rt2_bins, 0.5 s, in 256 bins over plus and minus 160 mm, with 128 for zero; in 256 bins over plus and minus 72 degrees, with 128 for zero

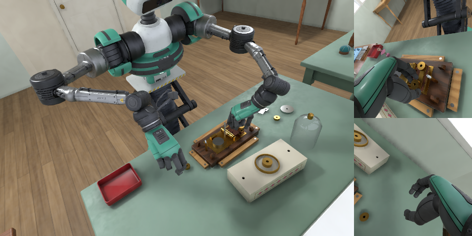R 577 -270 149, 0 -1 -100, 100 0 0, 38, tips 15 20 124, 23 74 125, 6 73 125, -10 40 66, -21 39 59. L 544 56 68, 0 0 -100, 72 69 0, 21, tips 15 -27 125, 24 -64 125, 6 -64 125, -10 -41 65, -21 -39 59. Base. Camera 966 -426 674, -68 35 -64, 56 81 -16

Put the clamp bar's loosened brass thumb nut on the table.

0 128 128 128 128 128 128 154 128 128 128 128 128 128 128 128 128 128 128 128 128 128 128 128 128 128 128 128 143 246 129 126 127 128 131 127 128 131 127 128 128 128 128 128 128 128 128 128
